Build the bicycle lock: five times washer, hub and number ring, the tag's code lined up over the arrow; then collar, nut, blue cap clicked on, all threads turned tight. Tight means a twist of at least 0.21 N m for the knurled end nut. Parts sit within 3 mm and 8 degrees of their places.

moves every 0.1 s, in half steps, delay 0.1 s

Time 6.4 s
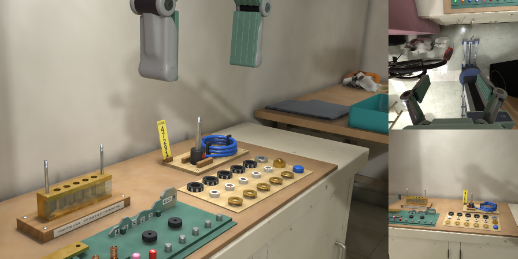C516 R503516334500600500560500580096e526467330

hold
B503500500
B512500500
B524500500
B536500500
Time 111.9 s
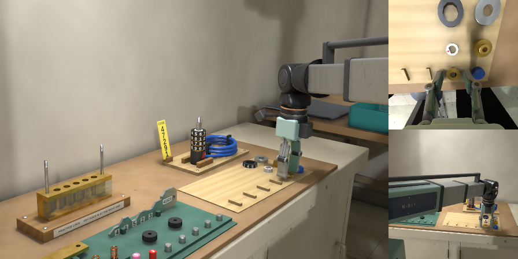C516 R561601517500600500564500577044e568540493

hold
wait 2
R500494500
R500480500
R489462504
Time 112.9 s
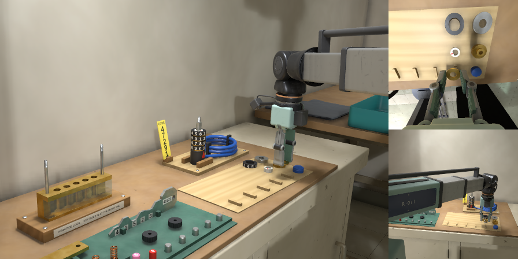C516 R556592518500600500564500577031e563533494

R399438527500496500500
R397440528499494503500
R395442529
R395442527501496502500
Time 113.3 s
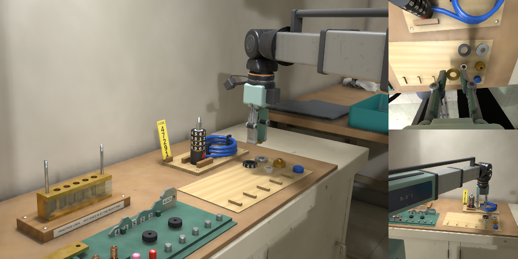C516 R536579523500600500562500578031e544521501

R393444527500496500500
R395444527500496500500
R395450527
R408460524500498500500
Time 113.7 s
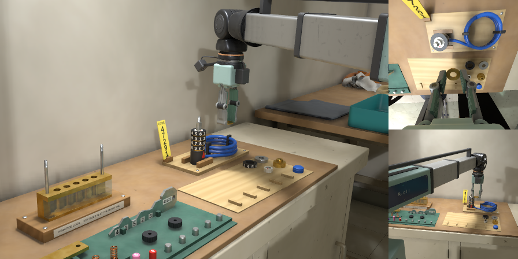C516 R518569528500600500561500580031e527512507

R425476517
R454494513
R477506507
R493512503
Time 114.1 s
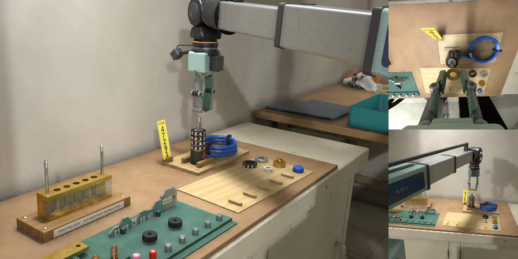C516 R505566531501600500560500580031e517510510

R498512501
R500508500
hold
hold
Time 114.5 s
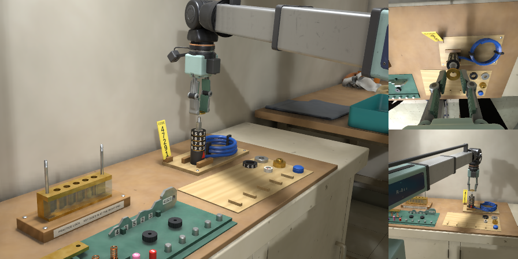C516 R505567531500600500560500580031e517511510

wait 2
R500506500
R500512500498500501500
R500522500
R500526500
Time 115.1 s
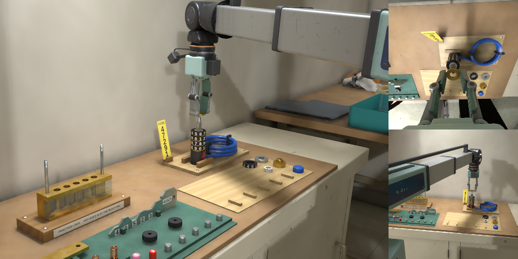C516 R505568531500600500560500580031e517512510

R500526500
R500520500
R500514500
R500510500
